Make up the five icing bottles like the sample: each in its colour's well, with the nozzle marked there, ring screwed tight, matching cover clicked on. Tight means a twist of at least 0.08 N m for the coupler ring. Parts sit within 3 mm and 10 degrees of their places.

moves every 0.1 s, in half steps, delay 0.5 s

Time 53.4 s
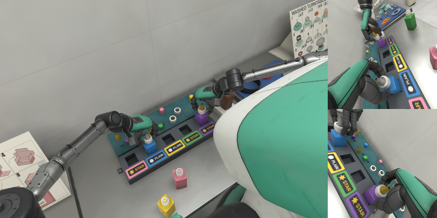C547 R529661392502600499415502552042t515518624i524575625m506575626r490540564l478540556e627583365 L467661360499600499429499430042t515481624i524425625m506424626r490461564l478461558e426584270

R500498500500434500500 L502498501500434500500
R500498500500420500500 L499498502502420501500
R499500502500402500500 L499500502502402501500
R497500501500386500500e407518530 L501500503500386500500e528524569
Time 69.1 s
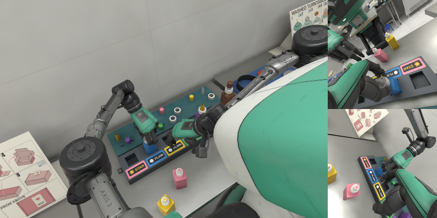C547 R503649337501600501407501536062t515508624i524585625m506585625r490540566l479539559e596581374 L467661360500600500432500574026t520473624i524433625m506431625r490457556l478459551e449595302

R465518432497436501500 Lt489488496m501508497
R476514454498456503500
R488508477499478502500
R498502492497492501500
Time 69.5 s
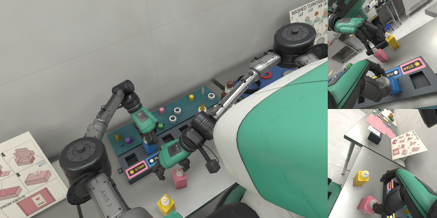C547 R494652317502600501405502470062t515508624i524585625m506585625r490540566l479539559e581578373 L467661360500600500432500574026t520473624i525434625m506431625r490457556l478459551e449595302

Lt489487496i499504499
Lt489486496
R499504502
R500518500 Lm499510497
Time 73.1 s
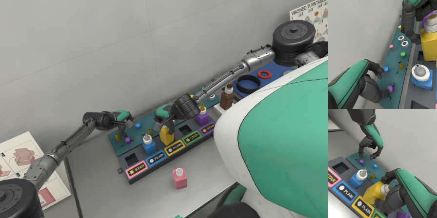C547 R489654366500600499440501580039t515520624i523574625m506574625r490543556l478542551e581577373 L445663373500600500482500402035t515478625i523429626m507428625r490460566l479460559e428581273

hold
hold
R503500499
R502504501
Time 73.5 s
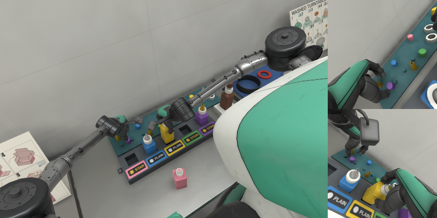C547 R489660371501600499451501587039t515520624i523574625m506574625r490543556l478542551e578580373 L441673375500600500522500402035t515478625i523429626m507428625r490460566l479460559e429589276

R502512501
R500518500
R501524498
R501526498 L501502498
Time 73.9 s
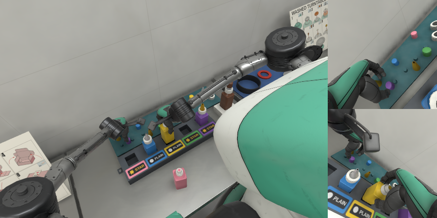C547 R489660371501600500451501587039t515520624i523574625m506574625r490543556l478542551e578580373 L440675375499600500525500403035t515478625i523429626m507428625r490460566l479460559e429590277

R500530500 L499508497500498500500
R500532500t500513498i500493499m500493498 L499518497
R500524500t500504500i500498500m500498500 L499530497
R501514498t500499500i500501500m500501500 L501538498t500496500i500504500m500503500
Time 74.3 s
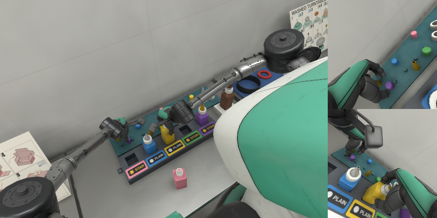C547 R490663371501600499451501587039t515520624i523574625m506574625r490543556l478542551e578582373 L440675375499600500525500403035t515478625i523429626m507428625r490460566l479460559e429590277

Rt500499500i500502500 L501532498t500494500i500506500m500509500
Rt500499500i500502500m500502500 L500522500t500494500i500506500m500511500
Rt500499500i500503500m500503500 L500512500t500494500i500507500m500506500
R500498500t501500500i499500500m500501500 Lt500495500i500506500m500504500
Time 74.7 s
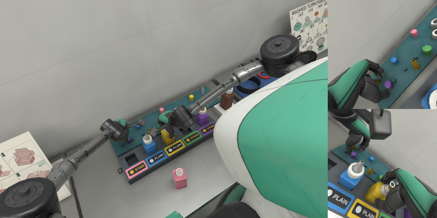C547 R490669371501600499451501587039t515520624i524574625m506574625r490543556l478542551e577585373 L440678375499600500526500403035t515478625i523429626m507428625r490460566l479460559e429591277

R500478500e500482500 Lt500499499i500502499
R504456500t500501500i500499500 L500496500t501493497i500503498m500505498r500500499l500500499
R522444506500498500500r500500501l500500501 L500480500t501487496i499505498m499507497r500500497l500500497
R547444511500494500500r500499502 L504460500t502483495i499507498m499508496
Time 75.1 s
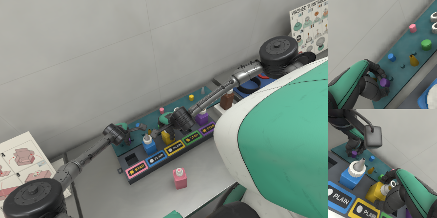C547 R490670371501600500451501587044t515517624i524576625m506576626r490543556l478542551e577587373 L440684375499600500526500403021t515472625i523435626m507437626r490460566l479460559e430595278

R580446521500488500500r500500503e601462505 L525446505500502500500i499507498r500500497e497470498
R607450527500484500500r500499504l501498504e631464497 L553444512500504500500i499508497m500508496r500500497l501500498e503470511
R623454531500482500500t500499500l500499503e653472482 L587442517500504500500l501499498e509474524
R629460532498482499500r500497504l501498505e663488464 L607442522500504500500t501484495m500508497r500500497l501499498e517478535
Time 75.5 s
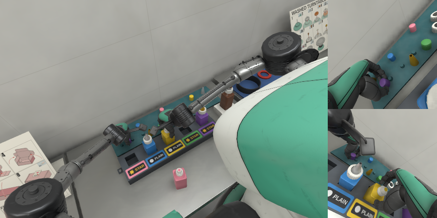C547 R490665371500600500450501587044t515517624i523576625m506577626r490543556l478542551e577584373 L440684375499600500526500403017t515470624i524438625m507439625r490460566l479460559e431595278

R631462533498480499500r500498504l500499504e665500445 L617440525500506500500i499507498r500500497l500500498e524478543
R631464533498480499500l501499504e661514424 L620444525499506502500e531478550
R632468532500480500500r500500502l500500502 L622446524500506500500r500499497l500500498e537480556
R632470532500480500500r500500502 L624448525500506500500e543480557
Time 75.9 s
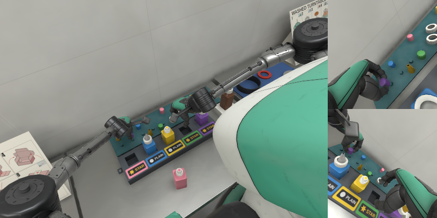C547 R507654375500600500443500582043t515518624i523576625m506577626r490542560l478540554e596576374 L447673376500600500525500403015t515469624i524438625m506439625r490460562l479460556e430590278

R632474532499482497500r500501501 L623450527500508500500e552486562
R631472536499482497500r500501501 L623452527500508500500i498508498r499499499l500499499e559482562
R632476534498480499500 L623454527500506500500e566484561
R632478534498480499500 L626456526500506500500e571484557
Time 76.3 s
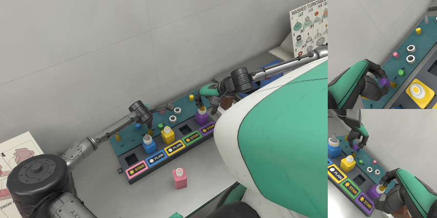C547 R534646382500600499433500574044t515517624i523576625m506577626r490540564l479539559e630576363 L471662381499600500521500402015t515469624i524438625m506440625r491460559l479460553e435586286

R631482533498480499500 L622462524500506500500r500499499l500499499e578490556
R622486533499482497500 L613468523501506498500e576494548
R596496525501486498500 L589482518e564498537
R568504518500490500500 L562494512500502500500
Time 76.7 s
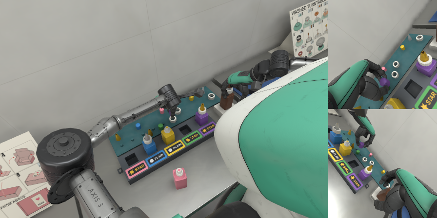C547 R560641389500600500423500564044t515517624i523576625m506577626r490540566l478539559e654588340 L496652387499600501516501401015t515469624i524438625m506440625r490458557l479459552e445582299

R534506508 L531502506500502500500
R511502504
R500500500499500497500
hold
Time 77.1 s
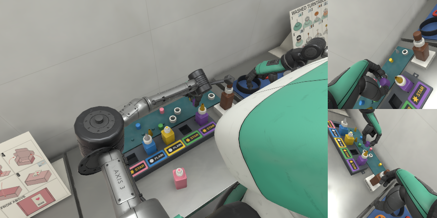C547 R585637395499600500415500553044t515517624i523576625m506577626r490540566l478539559e661598322 L521644392499600501513501401015t515469624i524438625m506440625r490458556l478458551e460580310

hold
L498504499502500501500
L497512501503500499500
L496524500
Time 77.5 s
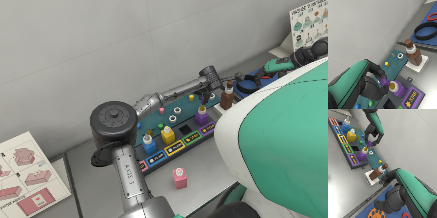C547 R592638397499600500414499551044t515517624i523576625m506577626r490540566l478539559e661600318 L527644394499600500512501401015t515469624i524438625m506440625r490458556l478458551e467580313

L498532499
L500532500
L503528499
L500522500
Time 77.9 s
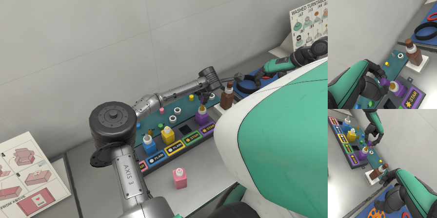C547 R592638397500600499414500551044t515517624i523576625m506577626r490540566l478539559e661600319 L526645394499600501512501401015t515469624i524438625m506440625r490458556l478458551e466580313

L498516499
L498510499
Lt500488497i499506498m500505498
L500506500t500496499i500502499m500502499
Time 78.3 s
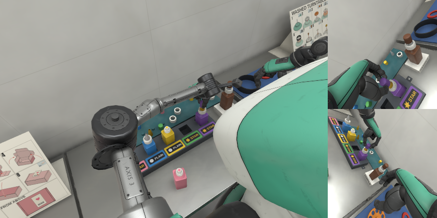C547 R591638397500600499414500551044t515517624i523576625m506577626r490540566l478539559e661600319 L526651394500600502512502401015t515469624i524438625m506440625r490458556l478458551e466583313

L500502500t500501500i500499500m500499500
L498498499t500501500i500498500m500498500
L501494498i500499500m500499500
L507480492500502500500i500499500m500499500
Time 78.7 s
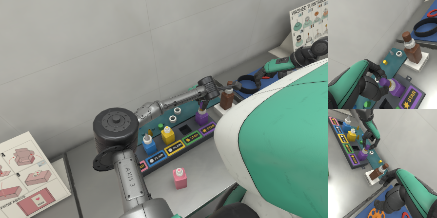C547 R591638396500600500414500551044t515517624i523576625m506577626r490540566l478539559e661600319 L526653394500600502511502401015t515469624i524438625m506440625r490458556l478458551e466585313

L515468481500508500500t500504500i500496500m500496500e495476497
L536466456500518500500t500511500i500490500m500487500r500500503l500502503e491472495
L559476430499526502500t500516500i500485500m500479500r500501504l500501503e491480495
L577492410499532502500t500518500i500483500m500477498r500502507l501502506e497490498
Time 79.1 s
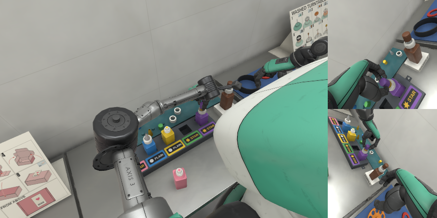C547 R591638397500600499414500551044t515517624i523576625m506577626r490540566l478539559e661600319 L526653394500600502511502401019t515471624i524436625m506438625r490458556l478458551e466585313

L582504404499536502500t500511500r500500504l500501504e500496500
L582514404498538499500m500496500r500500504l500500503e510500503
L580522405498536499500m500504501r500500502l500500502e515506506
L577526410498534499500r500500502e518526508
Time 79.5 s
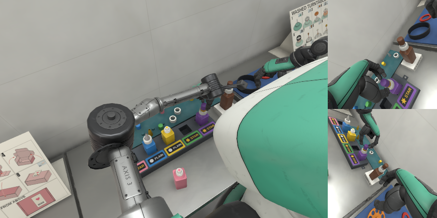C547 R591638397500600499414500551044t515517624i523576625m506577626r490540566l478539559e661600319 L531647388500600502503502400035t515478624i524430625m506425626r490458557l478459552e465581313

L570530418497532501500m500503501r500500502e514562508
L554526438498524499500l501500501e510572503
L535524458498516499500r500501501e507564500
L516512479500508500500r500501501e504534498
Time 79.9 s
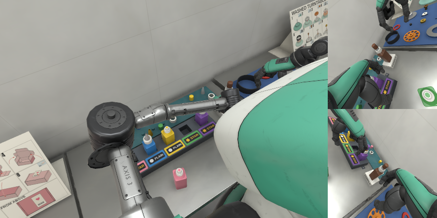C547 R592638397500600499414500551044t515517624i523576625m506577626r490540566l478539559e661600319 L548649369499600502478501402064t515492624i524416625m506410624r490459563l478460557e465580313

Ll500501501
hold
hold
R485490514500508500500t500503500i500497500m500497500 L500516500498502499500e498526496
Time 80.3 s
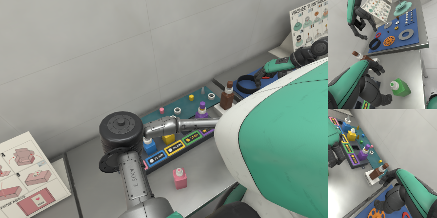C547 R592638397500600499414500551044t515517624i523576625m506577626r490540566l478539559e661600319 L561655354499600501460500408062t515492624i524415625m506414626r490459565l479460559e468589314

R465480533500520500500t500505500i500495500m500494500 L501536498e499554490
R438482559502534501500t500505500i500495500 L500558500e498576483
R416490579502546501500t500501500i500499500m500499500 L499566502t500497500i500503500m500503500e502570480
R403502590502554501500t500505499i500497499m500498499r500500499 L498560499t500491500i500509500m500509500
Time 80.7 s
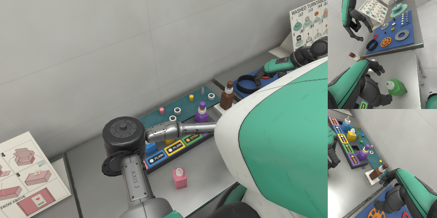C547 R592638397500600499414500551044t515517624i523576625m506577626r490540566l478539559e661599319 L562656352499600501457500410062t515492624i524415625m506414626r490460566l479461560e469594314

R397508595503558502500t500502500i500499500m500498500r499500500 L500542500t500488500i500512500m500512500
R397520595505558503500t500504499i500498499m500497499 L500522500t500489500i500511500m500512500
R398530594505558503500t501509498i500495499m500495498r500500498l501500498e388442611 Lt500497500i500505500m500506500
R400544590505556503500t500499500i500500501m500501500r501500500l501500500e372452602 Li499501500m500501499
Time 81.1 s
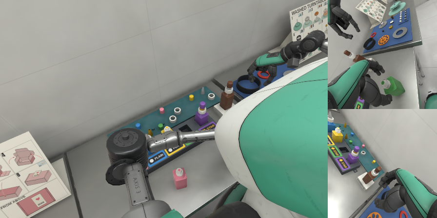C547 R583635405499600500424500565035t515521625i523571625m506571626r490540566l478539559e660595326 L562664352499600500457499410062t515492624i524415625m506414626r490460566l479461560e469603312

R404556588505554503500t500497501i500501501m500502501 Lt501492498i499503499m500503498r500500498l500499498
R412576581503550502500l500500501 Lt501485497i499506499m500506498r500500497l501500497
R425594570503542502500 L500496500t501483497i499508499m500507498l501500497
R449610549503530502500e390544536 L500480500t501483497i499509499m500509498r500500497l501499497
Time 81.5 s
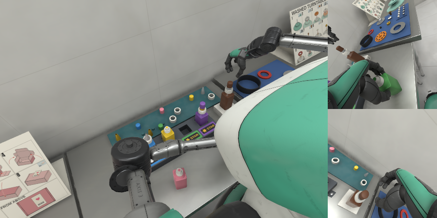C547 R563638424499600501455499589029t515525624i523569625m506569625r490540566l478539559e646582350 L562672352499600500456500410041t515482625i524426625m506426626r490460566l479461560e470610310

R470618529503518502500e417552520 L497462501500502500500i499510498r500500497l501500497
R489602512e448548510 L481454510502506501500r500500497l500500498
R499574502502504501500 L459456523502514501500r500500497l500500498
R503540499 L427466539500522500500
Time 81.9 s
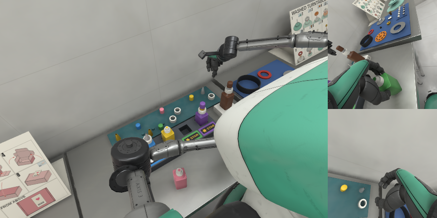C547 R544651442499600502489498599031t515524624i523569625m506570625r491540566l479539559e619576368 L562672352499600500456500410040t515481624i524426625m506426625r490460564l479461557e470610310

L405472554498530499500r500499497l500499498e426454469
R500500500 L388478563498534499500e426452465
L384482565501536498500e439458465
L384488565501536498500r499499499l500499499e452476468
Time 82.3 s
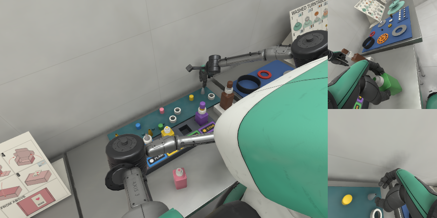C547 R538672447498600503500497600031t515524624i523569625m506570625r491540566l479539559e600585374 L559665354499600501454500411039t515481624i524427625m506427625r490460561l479461554e468607310

L386490566500536500500
L391496562500534500500
L398498557500532500500t500483497r500499499l500499499
L420504544500526500500
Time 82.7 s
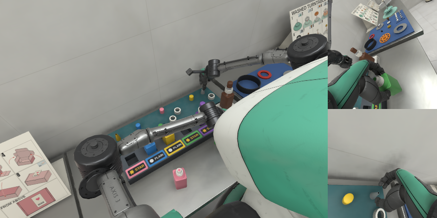C547 R538676447498600504501496600031t515524624i523569625m506570625r491540566l479539559e599588374 L540660364499600500436499423039t515481624i524427625m506427625r491459558l479460552e454598305

L445506531500518500500
L474504513502510501500
hold
L500498500
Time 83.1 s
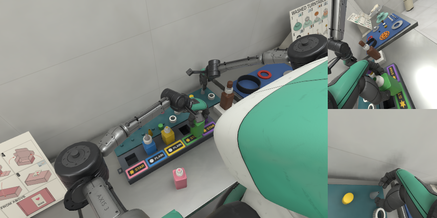C547 R538676447498600504501496600031t515524624i523569625m506570625r491540566l479539559e599588374 L517659377499600500420500440039t515481624i524427625m506427625r490459557l478459552e447596299

L500498500
R500502500
R500510500 L503500499500498500500t502482497r500499500
R499522497498500499500 L504504500498496499500
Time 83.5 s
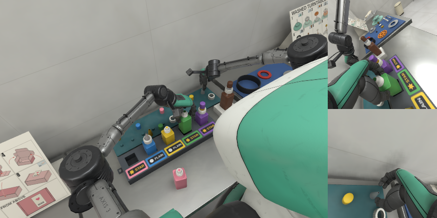C547 R538676447498600504501496600031t515524624i523569625m506570625r491540566l479539559e599588374 L507660383499600500414500450039t514481624i524428625m506427625r490458556l478458551e448600299

R499534497 L503512499
R498542499t500504500i500497500m500497500 L501518498
R500538500t500509500i500491500m500492500 L501524498
R500526500t500512500i500488500m500488500 L501528498
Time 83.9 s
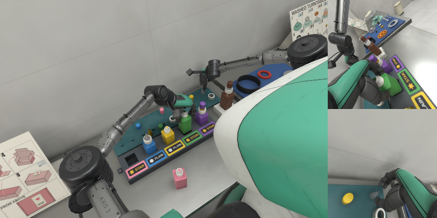C547 R538676447498600504501496600031t515524624i523569625m506570625r491540566l479539559e599588374 L507660383499600501414500450039t514481624i524428625m506427625r490458556l478458551e447600299

Rt500504499i500498499m500498499r499500500 L500530500e506508501
Rt501509497i499496498m500496498r499500498l500500499 L500530500t502487498i500506499m499506499
R501500498t501514495i499494497m500495497r500500497l500500497 L500524500t501495500i500502500m500502500
Rt501516495i499492498m499492497l501500497 L501516498t500501500i500499500m500499500
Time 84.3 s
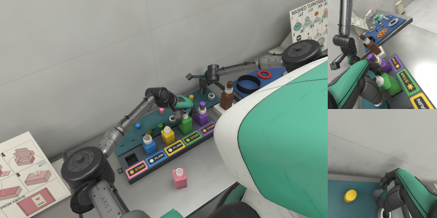C547 R538684447498600503501497600028t515525624i523568625m506569625r491540566l479539559e596592374 L507663383500600500414499448039t515481624i524428625m506427625r490457556l478458551e448601299

Rt501514496i499492498r500500497 L500504500i500499500
R500496500r500500497l501501498 Lt500502500i500498500m500498500
R500480500m500492497l500500498 Lt500502500i500498500m500497500
R498462496500496500500r500500497l500500498 L500498500t500502500i500498500
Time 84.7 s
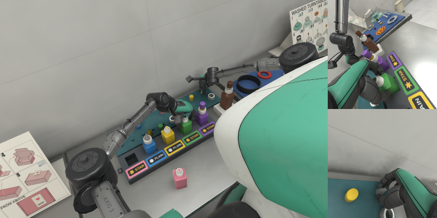C547 R538686447498600503501497600013t515534623i523561625m506562624r490540565l479539559e595594374 L507669383499600500414499448039t515482625i524427625m506427626r490457556l478458551e449604299

R487452479500484500500l500500498e527466501 L500480500t500507500i500492500m500492500r500501502l500502503
R473450455501468498500e532458500 L499460497t500508500i500491500m500491500r500502506l500501503
R455452426499448497500r500501498l500501498 L497448485502502501500t500506500r500501505l500501503
R441452406499432497500e551476492 L494448467499506502500r500501503l501502504
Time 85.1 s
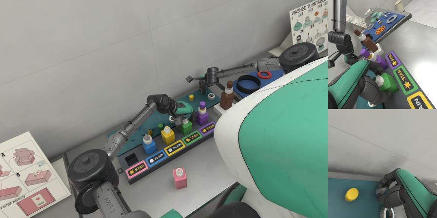C547 R538686447498600503501497600010t515536623i524560625m505562625r490540561l479540555e595594374 L507671383499600500414499448044t515484625i524425625m506425626r490457556l478458551e450605299

R433456395499422497500 L489456434499512502500r500500502
R430456393499420497500r499501499l500501499 L483464405500516500500i500499500r500500502l501501503
R427458389498420496500 L479474384500518500500r500500502e435484424
R428460388497418498500 L476482376498520499500r500500502l500500502e441484418
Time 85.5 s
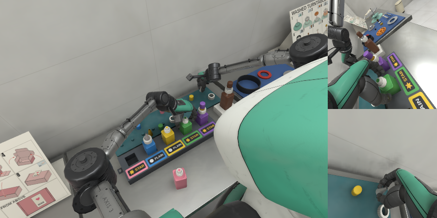C547 R535676441499600503486497599010t515535624i524560625m506562625r490540559l479540553e600588374 L507666382499600500414500448059t515491625i524417626m506416626r490459560l478459553e449603299

R428464388498418499500r500501499 L477488374498522499500r500500502e447488412
R429464390498418499500 L477492374498522499500l500500502e455492410
R428466388497418498500 L479496380498520499500r500501501e464494410
R427466389497418498500 L481500388497518501500r500501501
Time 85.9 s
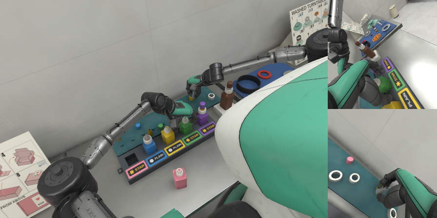C547 R521667420500600502437498578010t515535624i524560625m506562625r490541557l478541552e608583372 L505657368499600501410499456062t515492625i524415625m506415626r490459563l479461557e440599291

R429470390497420501500 L485504413497514501500
R434476398497424501500 L491510439497510498500
R447484419497440501500 L495508469497506498500
R463492444496456500500
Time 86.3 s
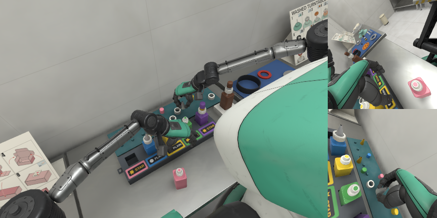C547 R507660397500600501405500531010t515535624i524560625m506562625r490542556l478541551e606577372 L500655342499600501405500469063t515492625i524415625m506415626r490459565l479461559e429596273

R480498470497476501500
hold
hold
hold
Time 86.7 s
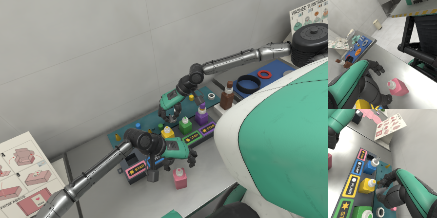C547 R493654376501600501403501478010t515535624i524560625m506562625r490542556l478541551e597580374 L498656326500600501403500477063t515492625i524415625m506415626r490460566l479461560e424595259

R503500499497502514500 L501516498
R504502500495500525500 L499534497
R506506501495500520500 L501556498500498500500
R503510499e507508500 L500566500t500498500i500503500m500503500
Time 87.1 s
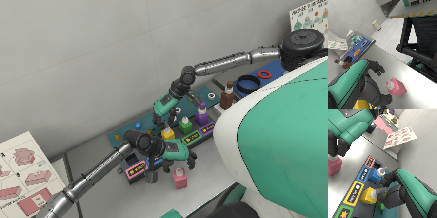C547 R490654370500600500407500463010t515535624i524560625m506562625r490542556l478541551e591583374 L498656326500600500402500478063t515492625i524415625m506415626r490460566l479461560e424596258

R498516499 L500560500t500493500i500508500m500509500
R498522499t501510497i499495499m500494498 L498542499t500489500i500512500m500512500
R500520500t500503499i500498499m500498499 L500520500t500489500i500512500m500512500
R503514499t500499500i500501500m500501500 Lt500490500i500505500m500506500
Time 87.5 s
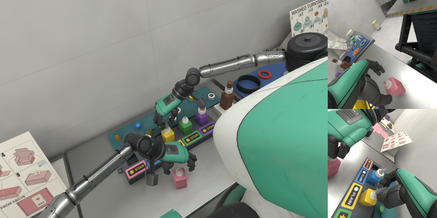C547 R490654370490599498407490464010t515535624i524560625m506562625r490542556l478541551e596586374 L497661325500600500402500478063t515492625i524415625m506415626r490460566l479461560e424597258

R500506500t500499500m500502500 Lt500501500m500502500
R500504500t500498500i500502500m500502500 Lt501495499i499504499m500504498r500500499l500500499
Rt500498500i500503500m500503500 Lt501488497i499507498m500507497r500500497l501500497
R500496500t500493500i500506500m500506500r500499501l500499501 L498496499t501482496i499509498m500509497
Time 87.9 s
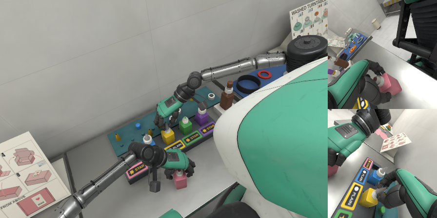C547 R490658370488599497408488464011t515535624i524560625m506562625r490542556l478541551e597588374 L497672325500600500403500477045t515484625i524424626m506424626r490460566l479461560e425602259

R500476500t500491500i500507500m500506500r500497503l500499504 L500478500m500508498r500500497l501499497
R500452500m500503500r500499506l500499503 L496458502t501482497i499509499m499509498r500500497l501500497e495478497
R497434501500502500500t500496500m500501500r500499505l501499506 L475452511502496501500e493472492
R490434506499508497500 L449456524500490500500r500500497l500500498
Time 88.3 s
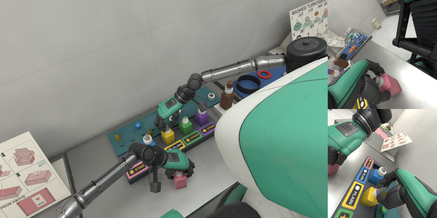C547 R490659370488599497408488464015t515532624i524562625m506564625r490542556l478541551e596589374 L498672325499600500403499477041t515483625i524427625m506427626r490460565l478461559e426602259

R469464517499520495500r500500502l501499504 L414464541500484500500
R445504531499534490500r500500502e440468500 L391472553500482500500m500509497r500499497l500500498
R426552541498546487500r500500502e412478496 L376480560500480500500
R420582547501552487500r500500502e389492489 L375484562500478500500l500499498
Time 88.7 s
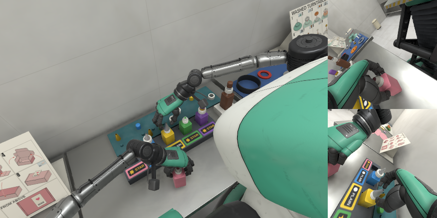C547 R490653371488599497407488464030t515524624i524569625m506569625r490540561l478540554e597587374 L497667326499600500403499477039t515482624i524428625m506428626r490460561l479461555e425600258

R431604541501548489500r500500502e390512483 L378490560499478502500r499499498
R444608533502538492500e406532479 L389496554499480502500
R468594521502524497500e432536482 L412502542500484500500
R484568512503512499500 L439506530502490501500r500498499l500499499
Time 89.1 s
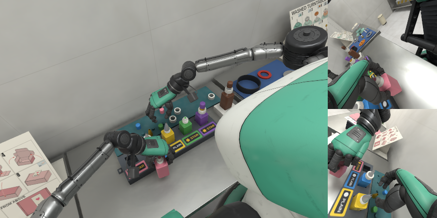C547 R482649375493600498402492481031t514523624i524569625m506569625r490540564l479539559e592581374 L479660334499600500406500467039t515482624i524428626m506428626r491460558l479460553e424596254

R495538504 L469506514501494503500
R500514500
hold
hold
